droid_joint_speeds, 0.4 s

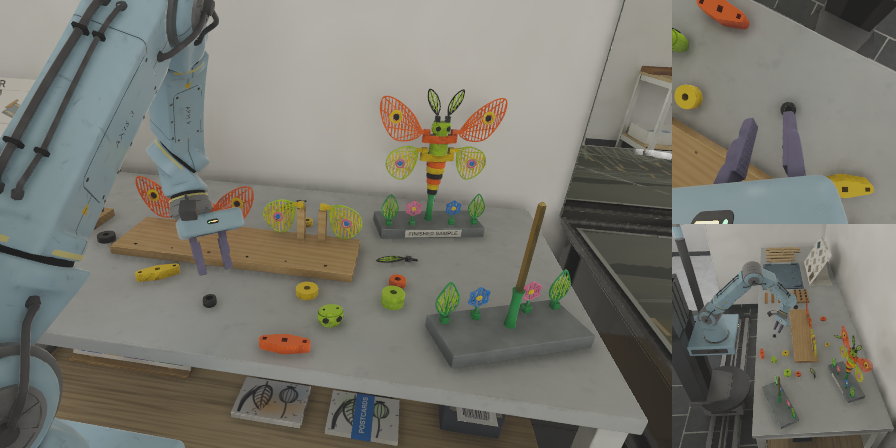R joints 15 40 28 113 -58 82 -26, 446 -19 68, -43 -35 -83, -63 77 0, 31. Torso joints 491. Base. Camera -126 -317 464, 88 13 -45, 16 -99 4

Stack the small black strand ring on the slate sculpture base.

[-0.12, 0.13, -0.02, -0.03, -0.02, -0.02, 0.13, 0.57, 0.000, 0.000, 0.000, 0.000]
